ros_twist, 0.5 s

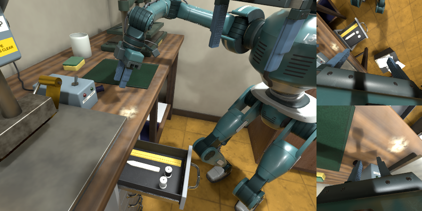R 578 -263 371, 38 -6 -92, 2 100 -5, 43. L 473 85 572, 0 0 -100, 0 100 0, 110. Camera 756 271 672, -43 -68 -59, -86 51 4

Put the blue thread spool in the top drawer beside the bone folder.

right_twist: {linear: {x: 0.088, y: -0.122, z: 0.001}, angular: {x: 0.08, y: 0.12, z: 0.31}}
right_gripper: {position: 0.043}
left_twist: {linear: {x: 0.000, y: 0.000, z: 0.000}, angular: {x: 0.00, y: 0.00, z: 0.00}}
left_gripper: {position: 0.110}
